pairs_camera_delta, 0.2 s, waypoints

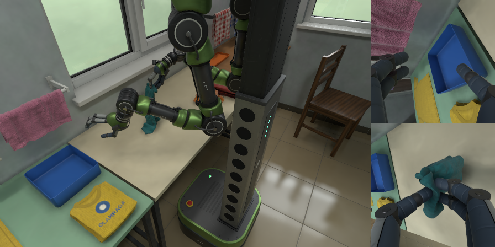R -182 -201 1220, -49 79 37, 55 -5 83, 0, tips 0 -8 142, 12 10 145, -12 10 144. L -380 28 953, -88 32 35, 47 60 65, 70, tips 0 44 146, 12 -44 147, -12 -43 147. Base. Camera 979, -3 -78 -62

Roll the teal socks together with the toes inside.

R: position x=+0 y=-35 z=-13 rotation rx=-2.2 ry=-3.1 rz=+4.0 grip=-1 thumb thumb_x=+0 thumb_y=+17 thumb_z=-9 index index_x=+0 index_y=-15 index_z=-7 middle middle_x=+0 middle_y=-14 middle_z=-6 | L: position x=+0 y=+0 z=+0 grip=-1 thumb thumb_x=+0 thumb_y=+0 thumb_z=+0 index index_x=+0 index_y=+0 index_z=+0 middle middle_x=+0 middle_y=+0 middle_z=+0 | base forward=+0 left=+0 turn_left=+0.0
